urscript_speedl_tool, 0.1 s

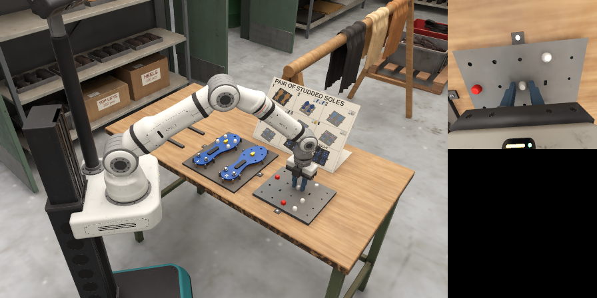R 297 1008 1119, 0 100 0, 77 0 -64, 27. Base. Camera 1022, 0 59 80, 100 0 0

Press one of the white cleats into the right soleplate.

speedl(in_tool([0.000, 0.000, 0.000, 0.00, 0.00, 0.00]), a=5)
rq_move(254)
set_base([0.000, 0.000, 0.00])
